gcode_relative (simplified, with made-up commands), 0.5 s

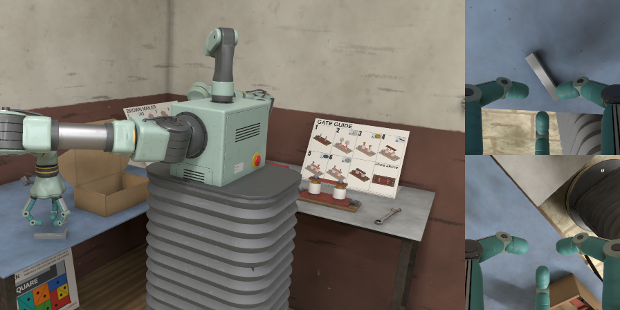R 339 -346 150, 0 0 -100, -34 94 0, 37, tips 0 -27 133, 23 13 133, -23 13 133. L 399 309 50, 0 0 -100, 57 -82 0, 38, tips 0 27 133, 23 -13 133, -23 -14 133. Base. Camera -613 1065 590, 47 -85 -25, -87 -50 6

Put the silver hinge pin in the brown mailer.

T1 G91 G1 X0.0 Y0.0 Z0.0 A0.0 B0.0 C0.0 S37.7
T2 G91 G1 X-0.6 Y-1.0 Z-44.2 A0.0 B0.1 C2.1 S38.0
